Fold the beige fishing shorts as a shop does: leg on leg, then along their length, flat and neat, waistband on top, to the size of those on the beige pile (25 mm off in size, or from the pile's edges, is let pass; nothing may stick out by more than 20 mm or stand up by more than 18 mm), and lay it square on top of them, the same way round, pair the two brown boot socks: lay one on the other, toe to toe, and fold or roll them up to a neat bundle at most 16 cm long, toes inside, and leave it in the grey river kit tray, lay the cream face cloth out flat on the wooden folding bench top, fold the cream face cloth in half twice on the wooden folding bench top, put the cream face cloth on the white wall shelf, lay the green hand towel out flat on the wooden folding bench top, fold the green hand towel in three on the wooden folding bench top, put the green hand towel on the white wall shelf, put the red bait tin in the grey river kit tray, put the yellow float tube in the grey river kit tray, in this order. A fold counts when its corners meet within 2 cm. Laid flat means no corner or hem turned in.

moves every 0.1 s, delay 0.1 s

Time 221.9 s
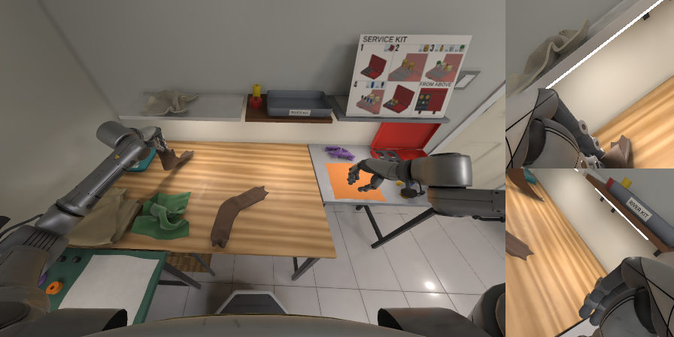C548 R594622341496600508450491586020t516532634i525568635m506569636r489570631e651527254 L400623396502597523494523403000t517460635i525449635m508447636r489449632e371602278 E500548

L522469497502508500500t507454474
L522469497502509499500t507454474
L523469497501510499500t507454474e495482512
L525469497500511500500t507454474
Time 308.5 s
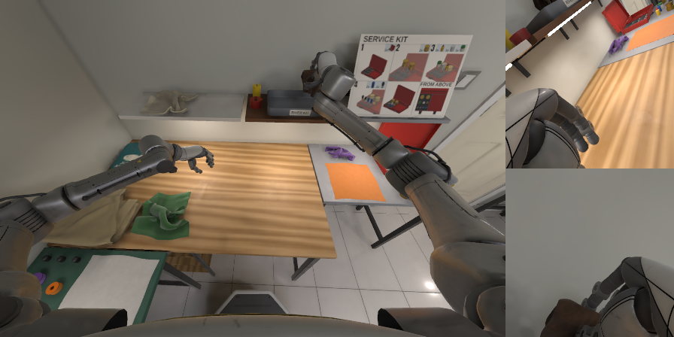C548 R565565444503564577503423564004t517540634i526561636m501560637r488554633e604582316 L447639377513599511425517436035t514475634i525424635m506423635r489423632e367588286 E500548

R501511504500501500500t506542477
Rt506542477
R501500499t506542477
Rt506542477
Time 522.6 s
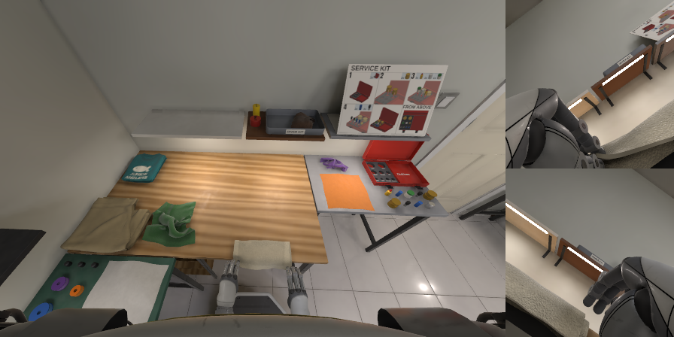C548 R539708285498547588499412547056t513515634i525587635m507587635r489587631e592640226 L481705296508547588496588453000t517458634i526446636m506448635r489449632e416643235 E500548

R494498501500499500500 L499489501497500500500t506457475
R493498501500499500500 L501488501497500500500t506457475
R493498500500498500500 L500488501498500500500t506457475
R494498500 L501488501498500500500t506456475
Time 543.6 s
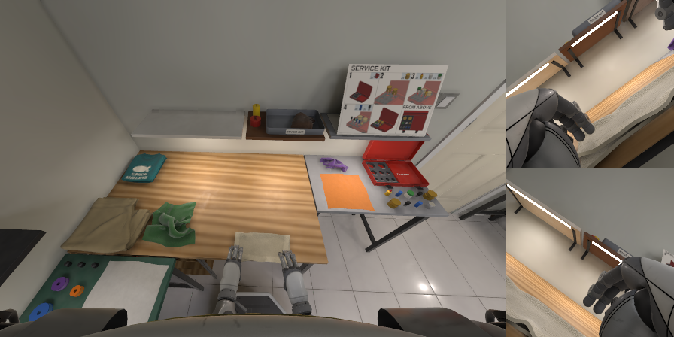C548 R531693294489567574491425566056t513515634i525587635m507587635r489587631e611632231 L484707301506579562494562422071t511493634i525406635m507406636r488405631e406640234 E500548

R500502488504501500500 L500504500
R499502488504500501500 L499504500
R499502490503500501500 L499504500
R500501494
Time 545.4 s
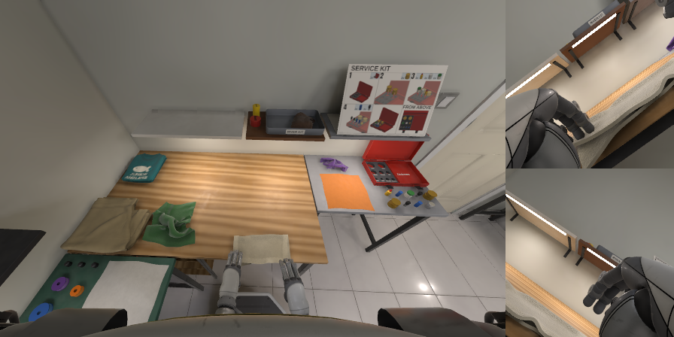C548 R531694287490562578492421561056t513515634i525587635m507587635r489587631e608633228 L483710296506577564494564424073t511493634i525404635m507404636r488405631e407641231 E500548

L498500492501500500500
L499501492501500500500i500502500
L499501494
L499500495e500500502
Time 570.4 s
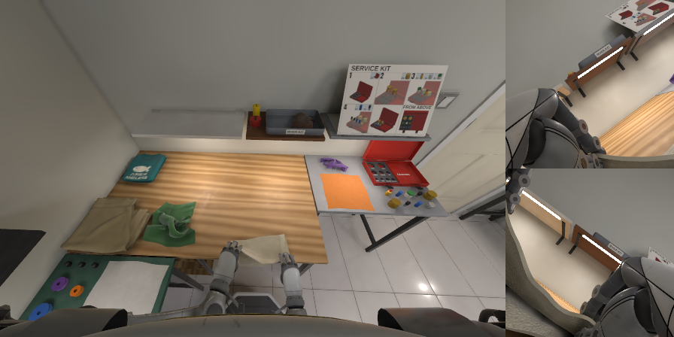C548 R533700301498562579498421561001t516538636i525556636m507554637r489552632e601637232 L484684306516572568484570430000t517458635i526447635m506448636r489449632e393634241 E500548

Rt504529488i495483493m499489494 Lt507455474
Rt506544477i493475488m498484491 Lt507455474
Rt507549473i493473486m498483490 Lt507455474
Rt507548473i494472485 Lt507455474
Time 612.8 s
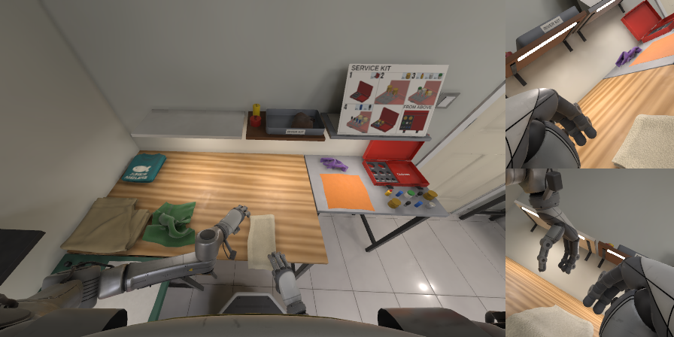C548 R520692291473567569489427567055t513515634i525586635m507586635r489587631e609632229 L488682330521592532454538420055t513485634i525414635m506413635r489413631e387627259 E500548

R501503494502500503500 L495502476505497494500e499508462
R501503494502500503500 L495503475505497494500e500507459
R501504494501500502500 L496503473505498494500e501506458
R501505494502500502500 L496504472505498494500e502504459
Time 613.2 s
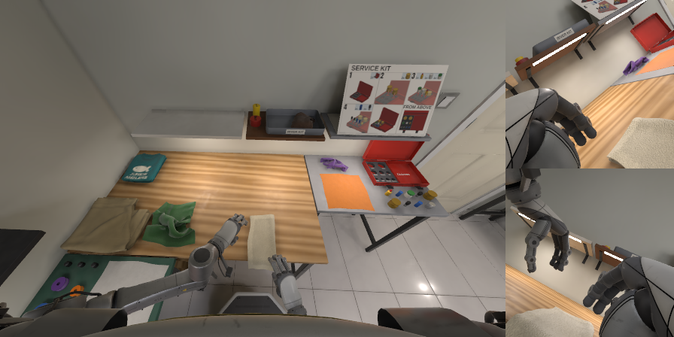C548 R521693289471564571492425565055t513515634i525586635m507586635r489587631e609633229 L486682322526588539460546421055t513485634i525414635m506413635r489413631e387630247 E500548

R501506494502500502500 L496504472505498494500e501502463
R501506495502500503500 L496505472505497494500e500499469
R500506495502500503500 L496505473505497494500
R500506496501500502500 L496505474505498494500
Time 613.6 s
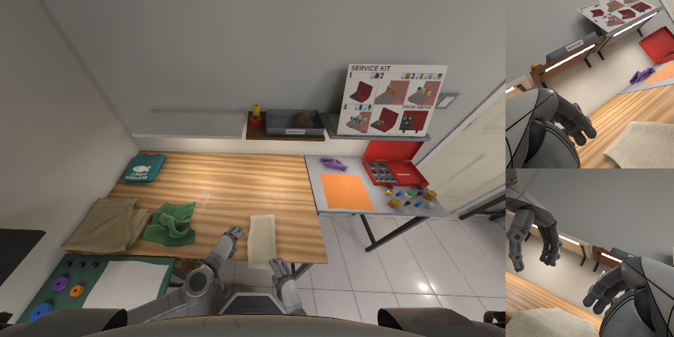C548 R521696288468561572495423563055t513515634i525586635m507586635r489587631e607634229 L484684311531583546467555423055t513485634i525414635m506413635r489413631e387630231 E500548

R500506496501500502500 L497506475505498494500
R501506497502500502500 L497506477505498494500
R501505498502500503500 L498506480505498495500
R500505498502500503500 L499506482505498495500
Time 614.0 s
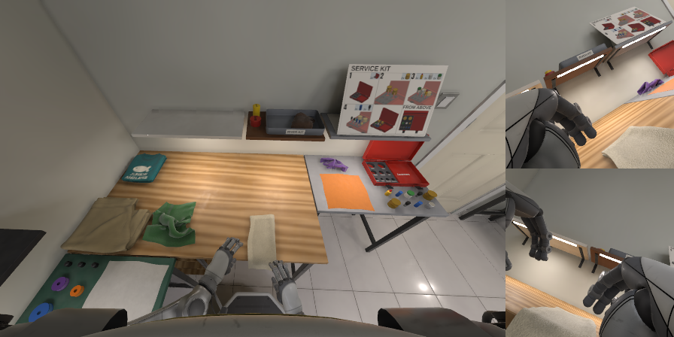C548 R521698286466558574498421561055t513515634i525586635m507586635r489587631e605635229 L483686301536576554475564427055t513485634i525414635m506413635r489413631e385629227 E500548

R500505499 L500506484505498494500
R500504499501500501500 L502509486505498495500
R500504500501500501500 L505511487505498496500
R499504499501500501500 L509514487505498495500
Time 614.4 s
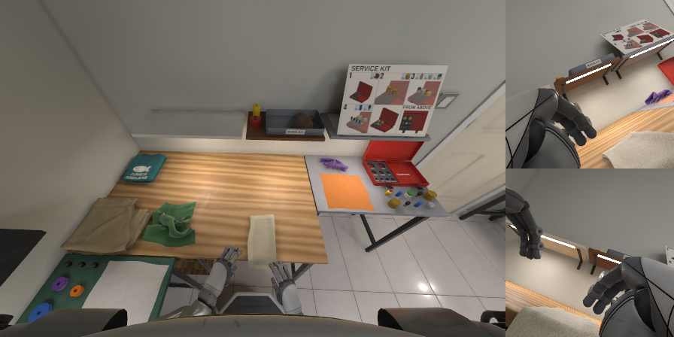C548 R521700286464556575500420559055t513515634i525586635m507586635r489587631e602636230 L484689295540569561482571432055t513485634i525414635m506413635r489413631e387630226 E500548

R498504499501500501500 L511516488505498495500
R497504499501500501500 L514517488505498496500
R498504500501500501500 L516519489505498496500
R498504500 L518520489505498495500
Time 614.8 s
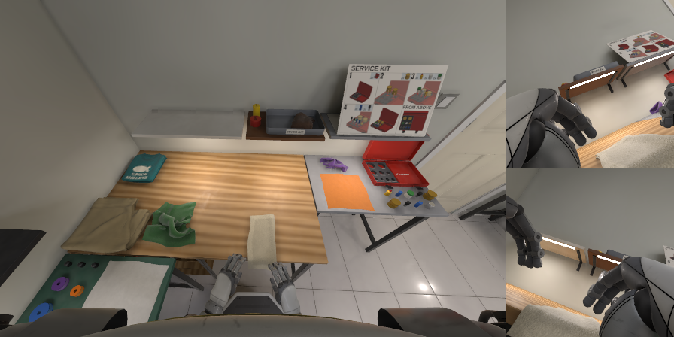C548 R520702286463554576501419558055t513515634i525586635m507586635r489587631e600638230 L489696290543560567490577437055t513485634i525414635m506413635r489413631e395635226 E500548

R497504500501500501500 L518520491504498495500
R497503500 L515517493503498497500
R498502499 L511512495502498498500
L506506498501499499500
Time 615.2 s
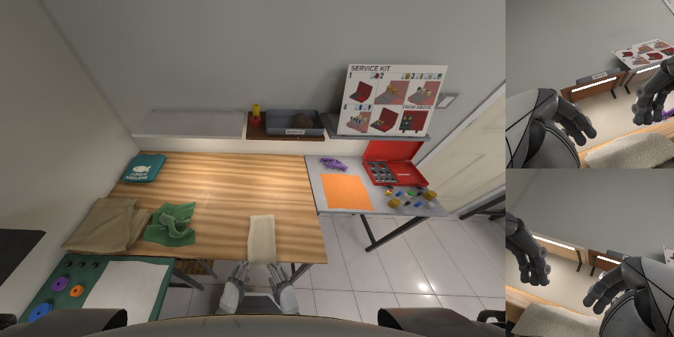C548 R519704286463552577502418557055t513515634i525586635m507586635r489587631e597639231 L495703287544553572496582442055t513485634i525414635m506413635r489413631e408641227 E500548

R499500499500500501500
hold
R500499500500500500500
hold
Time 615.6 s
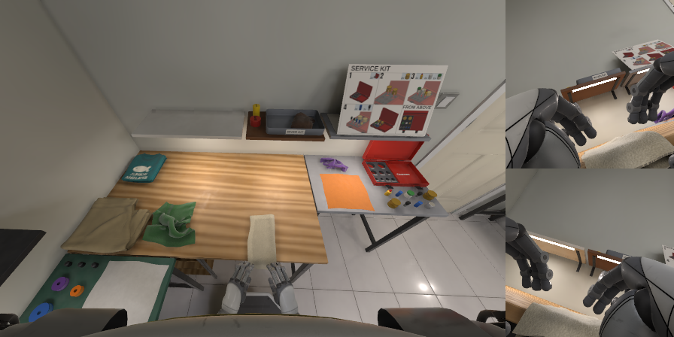C548 R519704286462552577503418557055t513515634i525586635m507586635r489587631e596639231 L496704287544552573497582443055t513485634i525414635m506413635r489413631e411642227 E500548

L500500499
Rt500498500i500502500m500502500r500502500 Lt500502500i500498500m500498500r500498500
R500500500t499495500i500506500m500505500r500506500 L501500500501500500500t499505500i500495500m500495500r500495500
R500500501501500500500t499492500i500509500m500509500r500509500 L501500501t499508500i500492500m500492500r500492500
R499500502t498490500i500510500m500510500r500510500 L502501502501500500500t498510500i500490500m500490500r500490500
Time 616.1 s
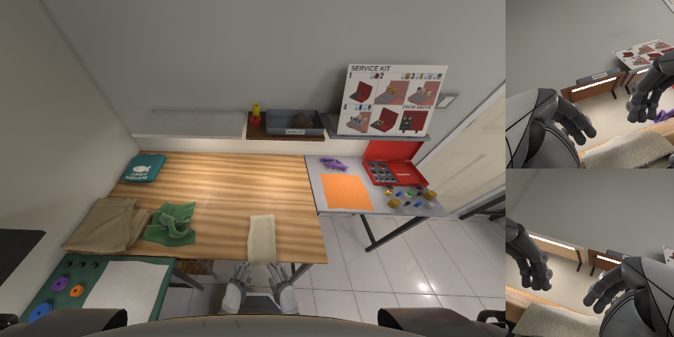C548 R519704286463552577503418557062t512512634i525590635m507590635r489591631e597639231 L497704287544552573497582443062t512488634i525410635m506410635r489410631e412642227 E500548

R499501502501500500500t498489500i500510500m500511500r500510500 L502501502t498511500i500489500m500489500r500489500
R500501502t498489500i500511500m500511500r500511500 L502501502501500500500t498511500i500489500m500489500r500489500
R500500502501500500500t498490500i500510501m500510500r500510500 L502501501t498510500i500490500m500490500r500490500
R500500502i500506500 L502501501501500500500m500493500
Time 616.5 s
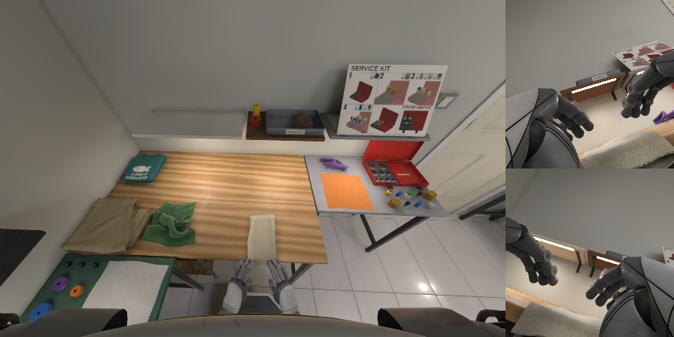C548 R519704287462551577503417556086t510500634i525602635m507602635r489603632e596639231 L497705288544551574497583444086t510500634i525398636m507398635r488397632e413642228 E500548

R499500502501500500500i500502500 L502501501
R500500502 L501501501501500500500
R500500502501500500500 L502501501
R500501502 L502500502501500500500
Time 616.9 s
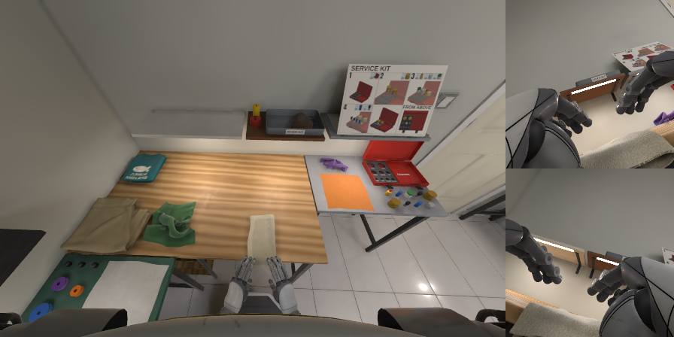C548 R519704288462550578503417555099t509494634i525609635m507608635r488609632e595640232 L498705288544550574497584445099t509506634i525392636m507391635r488391632e414643229 E500548

R500500502501500500500 L502500502
R500500502 L502501501501500500500
R500500501501500500500 L502501501
R500500501 L502501501501500500500
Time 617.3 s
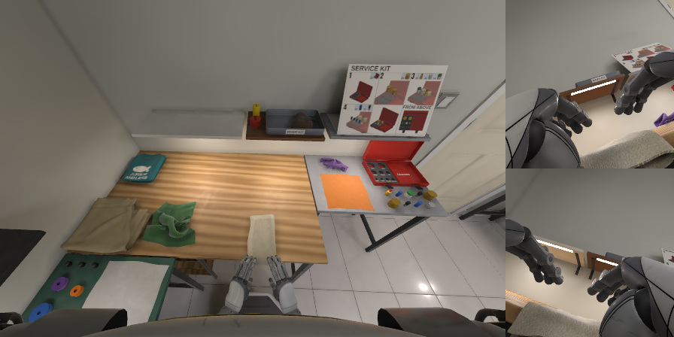C548 R519705289462549578503416554099t509494634i525609635m507608635r488609632e594640233 L499706289544549575497584446099t509506634i525392636m507391635r488391632e416643230 E500548

R500501502501500499500 L501501502
R500502504 L501502504
R500502506 L501503506
R500502507 L501503508
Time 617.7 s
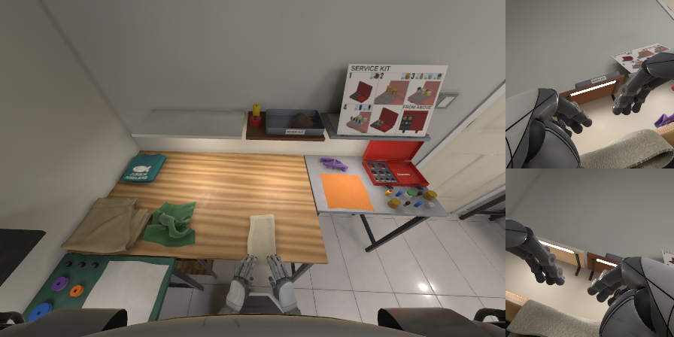C548 R519705291463549579502415553099t509494634i525609635m507608635r488609632e594640234 L500706290545548575497585447099t509506634i525392636m507391635r488391632e418644231 E500548

R500502507 L500503508
R500502507 L500503507
R500502507 L500503507
R500502507 L501503507
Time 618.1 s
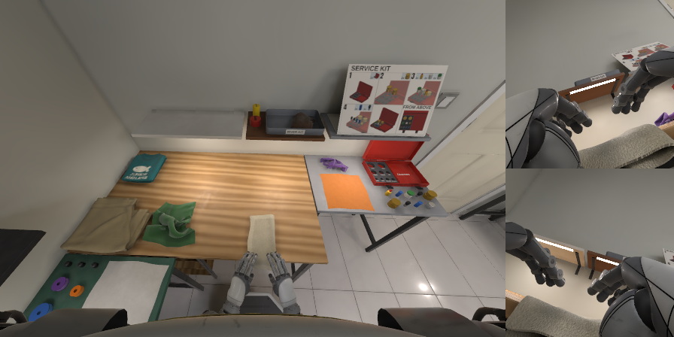C548 R519707294463549579502415553099t509494634i525609635m507608635r488609632e593641236 L500708294545548575497585447099t509506634i525392636m507391635r488391632e420644234 E500548

R500501506 L501503507
R501500506 L501502507
R501500506 L500500506
R501499506 L500499506
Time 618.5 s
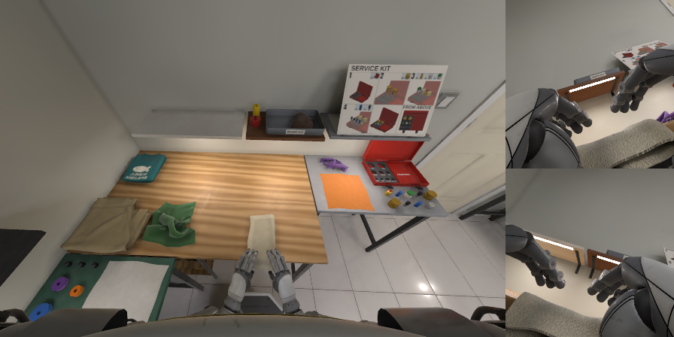C548 R519707297463549579502415553099t509494634i525609635m507608635r488609632e592641237 L501709297545548575497585447099t509506634i525392636m507391635r488391632e421645236 E500548

R500499506 L500499506
R500499506 L500499506
R500499506 L500499506
R501498506 L500499506
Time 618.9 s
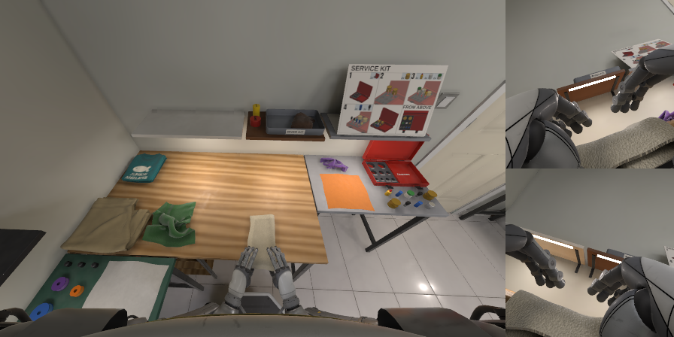C548 R519707300463549579502415553099t509494634i525609635m507608635r488609632e592641239 L501709300545548575497585447099t509506634i525392636m507391635r488391632e421645237 E500548

R501498505 L500499505
R500499503
L500499500
hold
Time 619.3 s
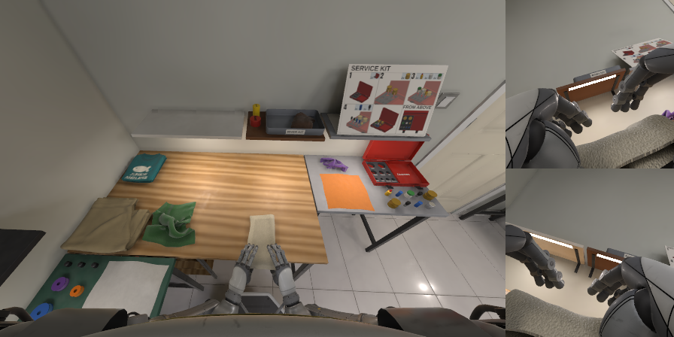C548 R520707302463549579502415553099t509494634i525609635m507608635r488609632e593640240 L501709302544548575497585447099t509506634i525392636m507391635r488391632e421645239 E500548

hold
R500499498 L500499498
R500498498 L500498497
R500497497 L499497496
R499496497 L499496495
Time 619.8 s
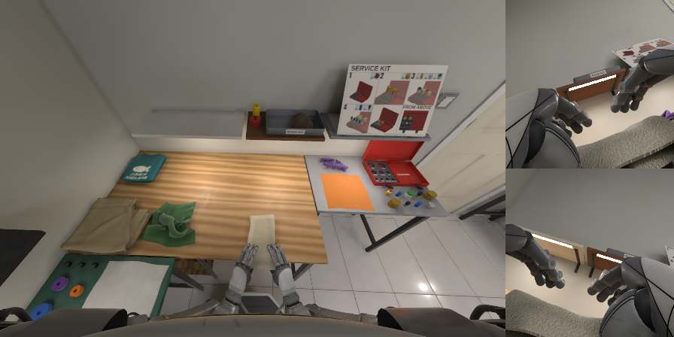C548 R520707302463549579502415553099t509494634i525609635m507608635r488609632e593640240 L501709302544549575497585447099t509506634i525392636m507391635r488391632e421645238 E500548

R499495496 L500496495
R500495497 L500496495
R500496497 L499495495
R500496497 L499495496
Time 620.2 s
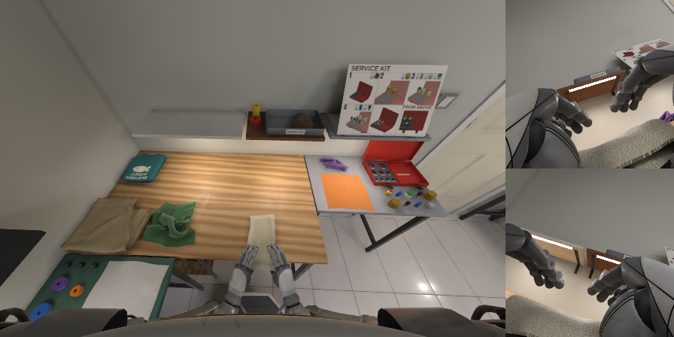C548 R520705301463549579502415553099t509494634i525609635m507608635r488609632e594640239 L501707300544549575497585447099t509506634i525392636m507391635r488391632e420644237 E500548

R500495497 L499495496
R500495497 L500495496
R499495497 L500495496
R499495498 L500495496
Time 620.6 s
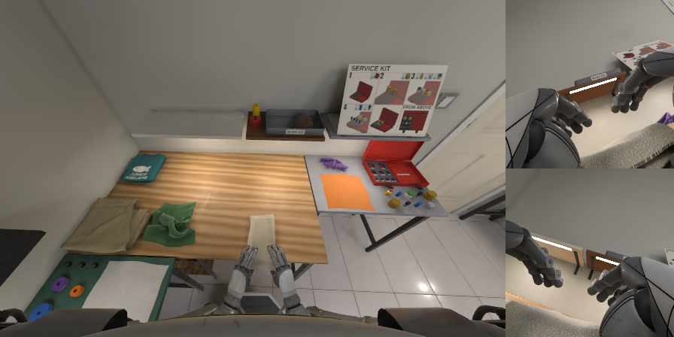C548 R520703300463549579502415553099t509494634i525609635m507608635r488609632e596639238 L501705298544549575497585447099t509506634i525392636m507391635r488391632e417644235 E500548

R499495498 L499494496
R500495498 L499494497
R500495498 L499494498
R500495498 L500494499
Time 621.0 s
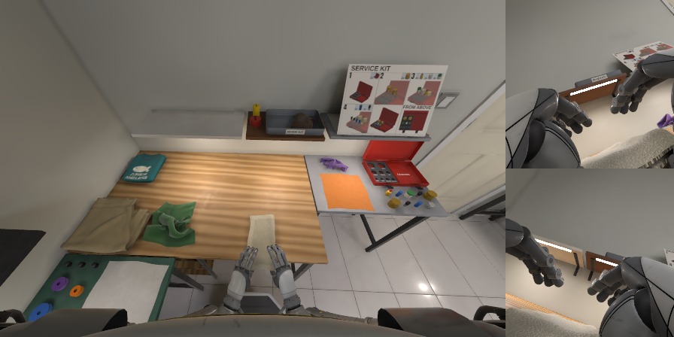C548 R519701299463549579502415553099t509494634i525609635m507608635r488609632e597639238 L500703297544549575497585447099t509506634i525392636m507391635r488391632e416643234 E500548

R500495499 L500494499
R500495499 L500493499
R500495499 L500493499
R499495499 L500494499e497500495
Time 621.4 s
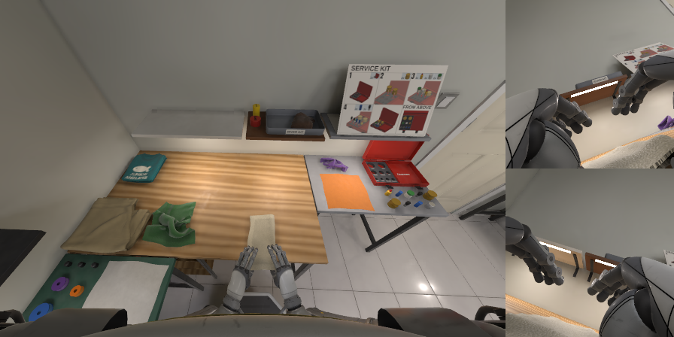C548 R519700299463549579502415553099t509494634i525609635m507608635r488609632e598638238 L500701297544549575497585447099t509506634i525392636m507391635r488391632e414643234 E500548

R499496499 L500494499
R500496499 L499494499
R500496500 L499494500
R500496501 L500495501
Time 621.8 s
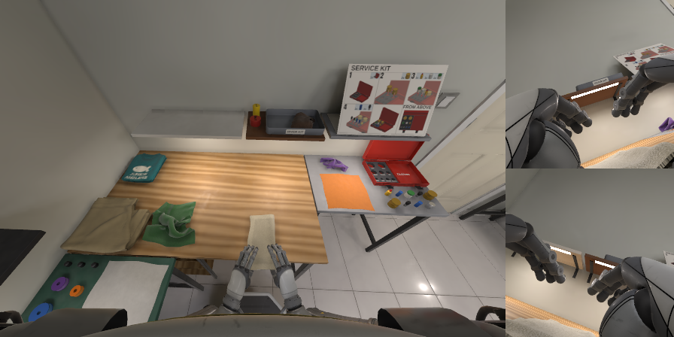C548 R519698299463549579502415553099t509494634i525609635m507608635r488609632e600638238 L501698297544549575497585447099t509506634i525392636m507391635r488391632e412642232 E500548

R500497502 L500495501
R500498501 L500496501
R500498500
hold
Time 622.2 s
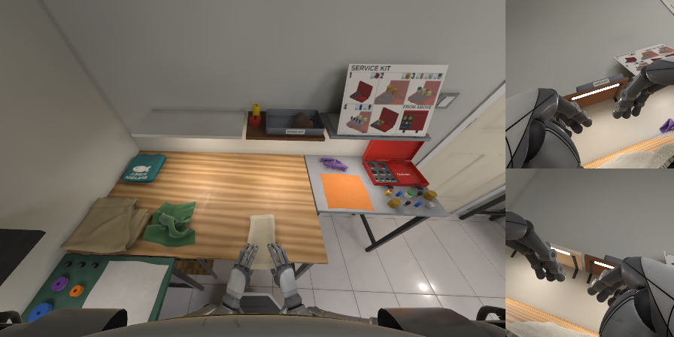C548 R519697300463549579502415553099t509494634i525609635m507608635r488609632e600637238 L501696298544549575497585447099t509506634i525392636m507391635r488391632e411642232 E500548

hold
hold
R499501499t500503500i500496500m500497500r500497500 L500500499t500498500i500503500m500503500r500503500
R499502498t501504500i500495500m500495500r500496500 L500502498t501497500i500505500m500505500r500504500
R500502498i500495500m500495500r500495500 L500502497m500505500r500504500
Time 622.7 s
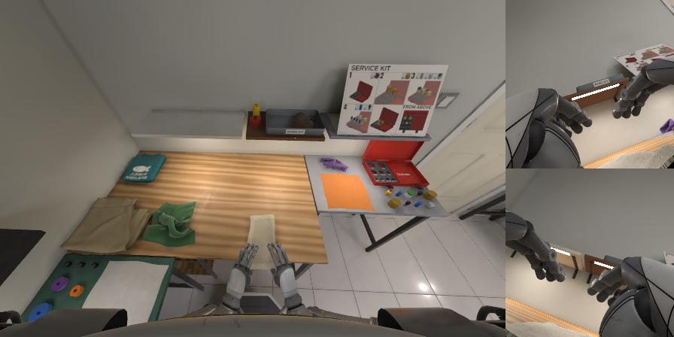C548 R519697300463549579502415553097t509494634i525607636m507608635r488608631e600637238 L501696298544548575497585447097t509506634i525393636m507392635r488392632e411642232 E500548

R500502498t501503500i500496500m500495500r500495500 L499502497t500498500i500504500m500505500r500504500
R500502497t501504500i500495500m500495500r500495500 L500502498t501497500i500504500m500505500r500504500
Ri500495500m500495500r500495500 L500502498i500504500m500505500r500504500
R500501498t501504500i500495500m500495500r500495500 L500502498i500504500m500505500r500505500
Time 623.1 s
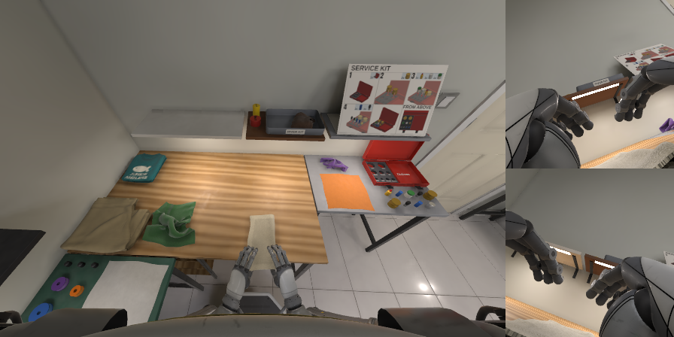C548 R519698299463549579502415553084t510500634i525600636m507600635r489601631e600638238 L501698297544548575497585447086t510501634i525399636m506399635r489398631e412642232 E500548

R500502498t501504500i500495500m500495500r500495500 L499502497t500497500i500504500m500505500r500505500
R499502497t501504500i500495500m500495500r500495500 L499502497i500504500m500505500r500505500
R499502497t501504500i500495500m500495500r500495500 L499502498t500497500i500504500m500505500r500505500
R500502497t501504500i500495500m500495500r500495500 L500502498t500498500i500504500m500505500r500505500
